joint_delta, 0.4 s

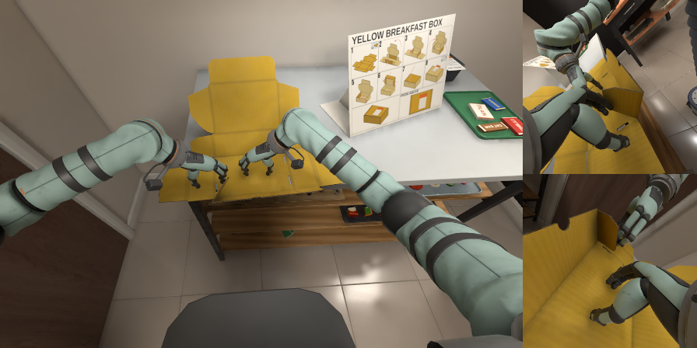R joints 48 22 -35 80 92 -87 -17, 496 -23 875, 1 1 -100, 11 99 1, 50, tips 13 8 104, 18 71 105, 3 72 105. L joints 49 51 -50 106 99 -69 -5, 444 106 912, 0 -1 -100, -23 97 -1, 51, tips 13 -8 105, 18 -71 106, 3 -71 105. Torso joints 285. Base. Camera 110 -5 1403, 58 -4 -81, -7 -100 1

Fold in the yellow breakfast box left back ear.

R498496499488496504490501t497500500i500500500m500502501 L422562566520505574408499t500500500i500501500m500499501 B500500500
